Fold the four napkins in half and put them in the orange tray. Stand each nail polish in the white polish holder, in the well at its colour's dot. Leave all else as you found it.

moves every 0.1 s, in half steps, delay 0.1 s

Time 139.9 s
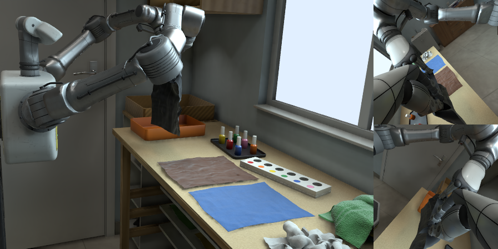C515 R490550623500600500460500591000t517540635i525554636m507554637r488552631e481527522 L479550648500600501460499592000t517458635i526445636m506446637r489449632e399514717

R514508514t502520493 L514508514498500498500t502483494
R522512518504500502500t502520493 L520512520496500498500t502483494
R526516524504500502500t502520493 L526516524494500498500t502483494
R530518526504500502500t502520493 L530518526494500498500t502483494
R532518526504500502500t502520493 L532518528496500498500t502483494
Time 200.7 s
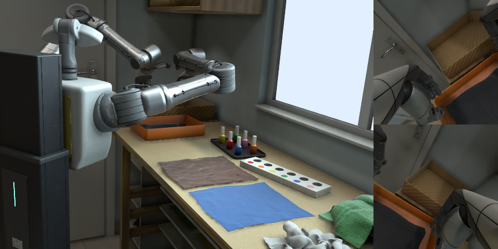C515 R501591724502600497466504594000t523548587i519552635m506547580r490544572e535549618 L458590704503600493541493409026t515470634i525429635m507428635r489428632e384504690

R508504488512522500500e516498474 L498492500
R510504488512524500500 L496492498
R510506486512524500500 L496490498
R508510486512524500500 L496490498
R508512488512524500500 L496492498
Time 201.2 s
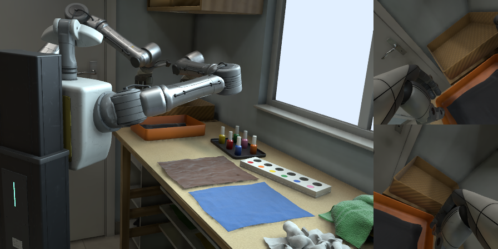C515 R504593721503600507486494599000t523548587i519552635m506547580r490544572e540550610 L457588704503600493541493409026t515470634i525429635m507428635r489428632e383503690

R508514488512524498500 L496492498
R508514488512524498500 L496492498
R508516488512524500500 L494490498
R508518490514524500500 L494490498
R508518490514524500500 L494492498
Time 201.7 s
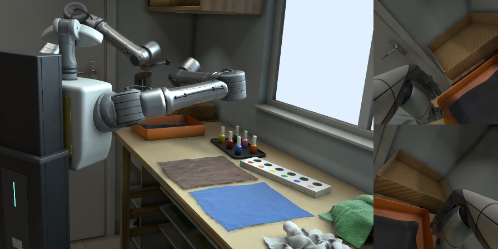C515 R506597719505599516506484599000t523548587i519552635m506547580r490544572e542554606 L457586703503600493541493409026t515470634i525429635m507428635r489428632e382503690

R506518490512524500500 L496492498
R506520488512524500500 L494492498
R506522490512524500500 L494490498
R506522490512524498500 L494490498
R506524490512524498500 L494490498
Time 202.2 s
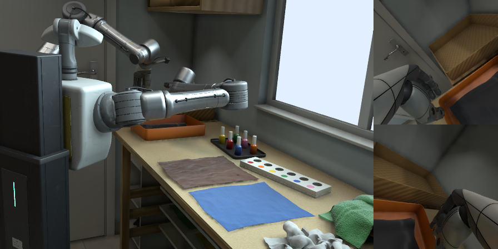C515 R509602717510596525526473593000t523548587i519552635m506547580r490544572e544562604 L456584703503600493541493409026t515470634i525429635m507428635r489428632e381502689

R506526490512522498500e500528504 L494492498
R506526492510522498500e500528508 L494492496
R504528492510522498500 L494492496
R502534494508522496500 L494492494
R504542494506522494500 L492492492
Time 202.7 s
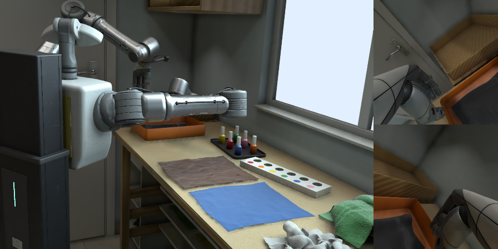C515 R511610715518593532545463581000t523548587i519552635m506547580r490544572e544572606 L455582702503600493541493409026t515470634i525429635m507428635r489428632e380500689

R504546494506522494500 L492490490
R504544494506520496500 L494492490
R502542494506518496500e488534518 L494492490
R502534496504514496500 L496494490
R502524496504510496500 L496496492
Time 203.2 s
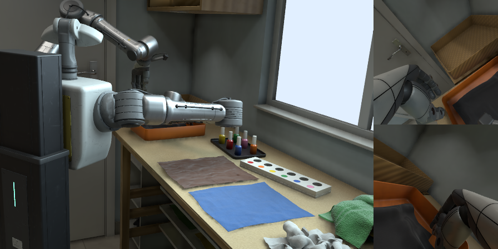C515 R513621714527590533556457571000t523548587i519552635m506547580r490544572e542582610 L454581700503600493541493409026t515470634i525429635m507428635r489428632e379499688

R500514498502506498500 L496496496
hold
hold
L498500498
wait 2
R498500498
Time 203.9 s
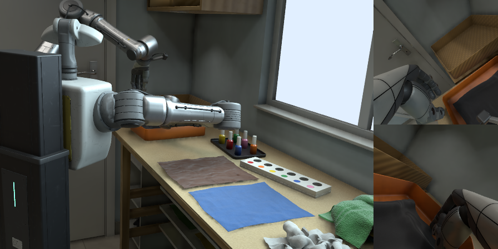C515 R513623714528590533558456569000t523548587i519552635m506547580r490544572e541583610 L454581700503600493541493409026t515470634i525429635m507428635r489428632e379499687

R498502498
R498506498
R498508500
R498508500
hold
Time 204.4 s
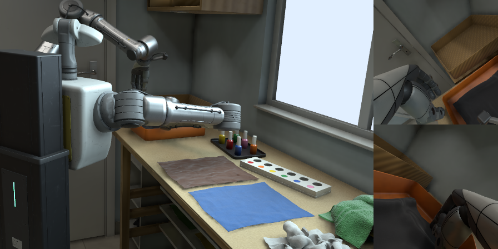C515 R513625714528590533558456569000t523548587i519552635m506547580r490544572e541585610 L454581700503600493541493409026t515470634i525429635m507428635r489428632e379499687

R498500498
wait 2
R500500498
R500500496
R502500492
R502500490500498500500
R502500488
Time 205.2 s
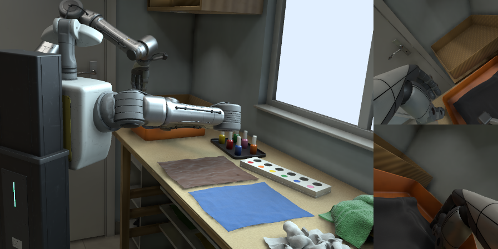C515 R514625713528590533558456569000t523548587i518552635m506547580r490544572e541585609 L454581700503600493541493409026t515470634i525429635m507428635r489428632e379499687

R502500488500496500500
R504500488
R504500488
R504500488500498500500i500498499
R504500488
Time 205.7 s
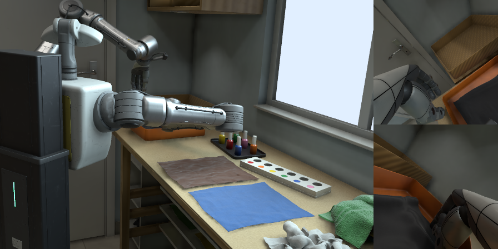C515 R515625710527590534556456570000t523548587i518552635m506547580r490544572e543585606 L454580700503600493541493409026t515470634i525429635m507428635r489428632e379499687

R504500488500496500500
R502500488i500498499
R502500488i500499500e506492490
R502500490
R502500492500498500500
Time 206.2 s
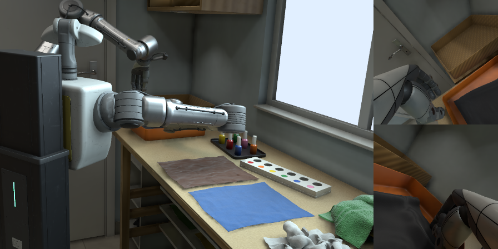C515 R516625707527590535555456571000t523548587i519551634m506547580r490544572e545583602 L454581700503600493541493409026t515470634i525429635m507428635r489428632e379499687

Ri500499499
R500500496
hold
hold
R496500502i500498499
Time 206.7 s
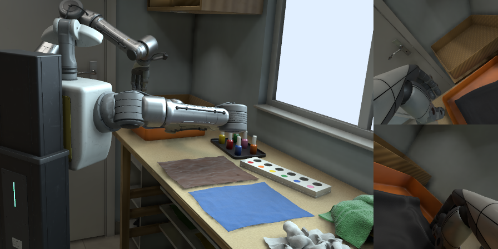C515 R516625706526590535554456572000t523548587i519550634m506547580r490544572e545583601 L454581700503600493541493409026t515470634i525429635m507428635r489428632e379499687

R494500504i501497499
R492500508500502498500i501495498
R492500512i501495498
R490500514500504500500i501495498
R490500514i501495498
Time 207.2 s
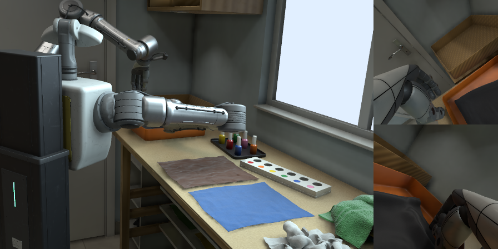C515 R515625708527590535555456571000t523548587i520547632m506547580r490544572e544584603 L454580700503600493541493409026t515470634i525429635m507428635r489428632e379499687

R490500514500502500500
R492500512500502500500i500496498
R492500508
R492500506
Ri500499500
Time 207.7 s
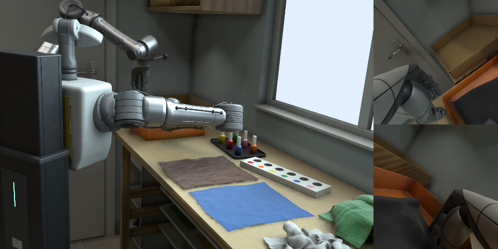C515 R514625711527590534557456570000t523548587i520542630m506547580r490544572e542584607 L454581700503600493541493409026t515470634i525429635m507428635r489428632e379499687

hold
hold
hold
R498492500
R498484500i500501500
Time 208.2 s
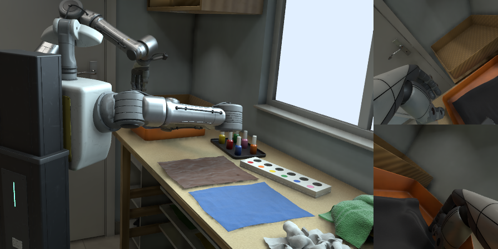C515 R513625711527590534557456570000t522547587i520542630m506547580r490544572e542585608 L454580700503600493541493409026t515470634i525429635m507428635r489428632e379499687

R498470500i499502501
R496462500i499507503
R494458502496494500500i498508504e502470502
R492458502492486502500e506458496
R492458504492480504500
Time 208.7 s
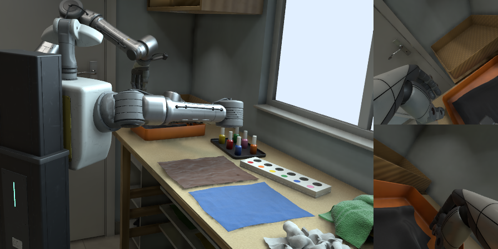C515 R513618712526591533555458572000t522548587i519550634m506547580r490544572e543581608 L454580700503600493541493409026t515470634i525429635m507428635r489428632e379499687

R492462504490476506500
R490464506490476506500i500502501
R490466506490476506500
R488468508488474506500
R490466508488474506500
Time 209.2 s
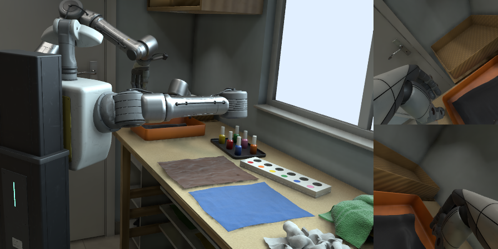C515 R510608713514595528538468587000t522548587i519552635m506547580r490544572e545569604 L454580700503600493541493409026t515470634i525429635m507428635r489428632e378499687

R490468506488476506500
R492468506490476506500
R492468506488476504500
R490468506488476502500e494458504
R490468504486476500500
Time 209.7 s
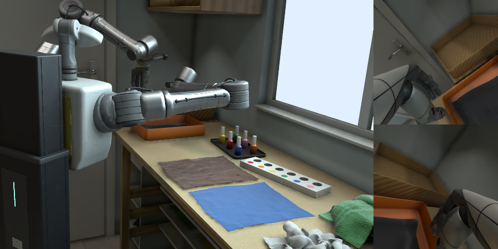C515 R508601715505598520519480596000t522548587i519552635m506547580r490544572e545559602 L454580700503600493541493409026t515470634i525429635m507428635r489428632e379499687

R490468504486476500500
R492470504486476502500
R492470506488476502500
R490468504488476500500
R490470504486476500500
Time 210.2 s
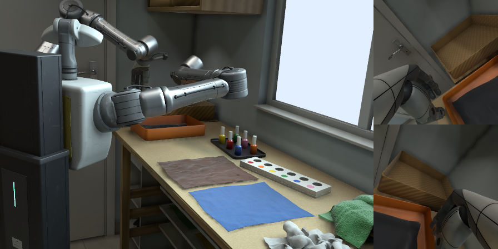C515 R506594716501600509498491600000t522548587i519552635m506547580r490544572e542550605 L454581700503600493541493409026t515470634i525429635m507428635r489428632e379499687

R492474504488480500500
R492478504490482500500
R494484500492488500500
R494486500494490500500
hold
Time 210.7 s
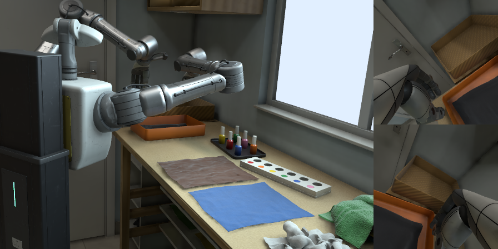C515 R505589716500600500484500599000t522548587i519552635m506547580r490544572e540547608 L454581700503600493541493409026t515470634i525429635m507428635r489428632e379499687

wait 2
Rt500500502i499503501
Rt498499519i498518504
Rt493481541i497539504
Rt489457544i498551499
Rt489446528i500543496
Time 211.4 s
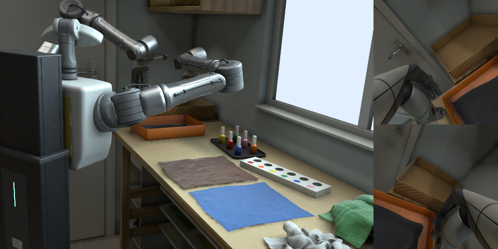C515 R504589717500600500483500599006t519540617i516579639m506547580r490544572e539546609 L454581700503600493541493409026t515470634i525429635m507428635r489428632e379499687

Rt493461508
Rt497481499i500512497
Rt499493498
hold
R498498498500498500500t500499500i500499500
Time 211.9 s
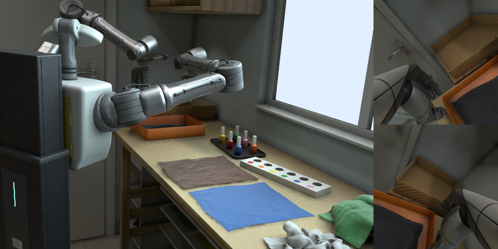C515 R505589716500600500483500599072t509491633i516612634m506547580r490544572e539546609 L454581700503600493541493409026t515470634i525429635m507428635r489428632e379499687

R498500496500492500500t500501500
R500502494500486500500t500503501i500497501
R500504492500480500500t500503501i500497501
R498504492500474500500t500506502i500492502r500500499e502510500
R498506490500470500500t500501500i500498500e502510500
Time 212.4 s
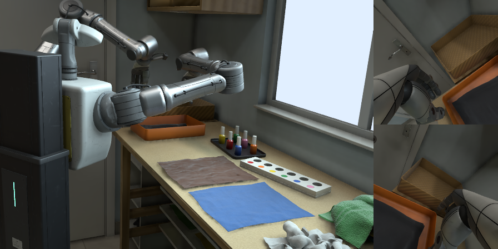C515 R505590716500600500474500597069t509493634i516609635m506547580r490544572e540547608 L454581700503600493541493409026t515470634i525429635m507428635r489428632e379499687

R498508490500468500500t501503500i500497500e500512506
R500508490500466500500t501504499i500498499
R500508490500466500500t502508500i500494500
R498508488500468500500t502509500i500492500
R498508488500468500500t502510500i500490500
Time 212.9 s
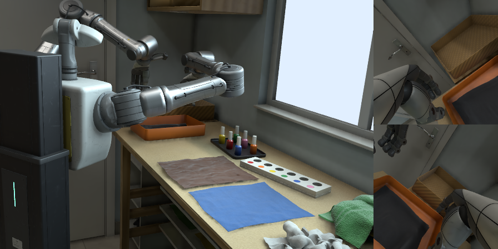C515 R505592713500600500445500584056t511502634i516601636m506547580r490544571e541551608 L454581700503600493541493409026t515470634i525429635m507428635r489428632e378499687

R500508488500468500500t500503500i500499500
R500508490500468500500t500504500i500496500m500500499
R498510490500468500500t500499500i500499500m501500500
R498510488498466500500t501503500i500495500
R500510488498468500500t501506500i500493500m500500501
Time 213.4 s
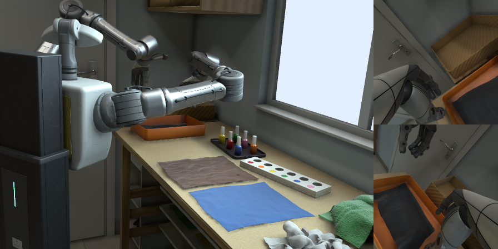C515 R505595711500600501426500567046t512508634i516593636m506547580r490544571e540555610 L454580700503600493541493409026t515470634i525429635m507428635r489428632e378499687

R500510490500468500500t502509500i500491500e490512522
R498510490500468500500t502509500i500489500
R498510488500468500500t502508500i500489500
R498512488498468500500t501507500i500493500
R498510488500468498500t501507500i499494500
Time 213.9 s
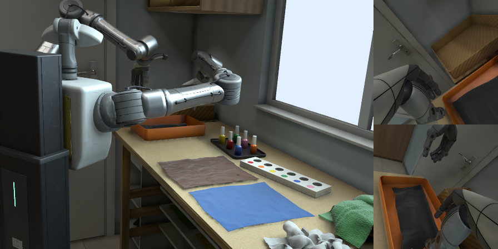C515 R506598708500600501408499540027t513519634i517579636m507547580r490544571e538560615 L454581700503600493541493409026t515470634i525429635m507428635r489428632e379499687

R498510488500468498500t500501500i500497500
R498510486500468500500t500502499i501491498m500500499
R498508486498468500500t500500499i500498500m500499500
R498508486498466500500t501504500m501500500
R498508488500466498500m500500501e482502526
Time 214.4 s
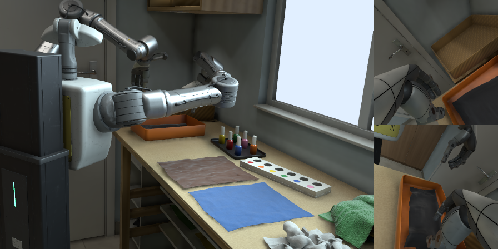C515 R506601705500600500401500512019t514524634i517572635m507547580r490544571e536563620 L454581700503600493541493409026t515470634i525429635m507428635r489428632e379499687

R498510486500468498500
R496510486500468500500t500502500
R498514488498468500500
R498516488498468500500
R498518490500468498500
